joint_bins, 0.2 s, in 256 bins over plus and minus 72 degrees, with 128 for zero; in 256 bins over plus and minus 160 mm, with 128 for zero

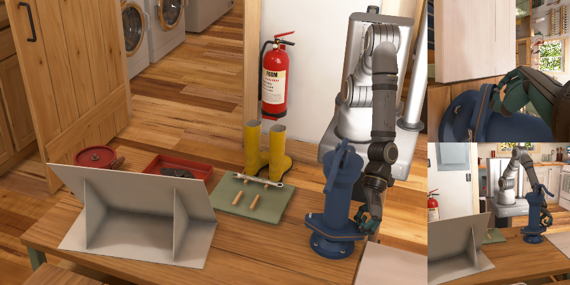R joints -22 25 -2 123 56 -19 -83, 509 99 77, 26 -45 -85, 85 53 -2, 4, tips 14 27 89, 16 50 91, 5 37 60. Torso joints 565. Base. Camera 1646 207 1035, -77 -36 -53, -41 91 -2

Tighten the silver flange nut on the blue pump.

127 132 132 119 166 111 124 0 128 128 128 128 128 128 128 128 127 128 128 128 128
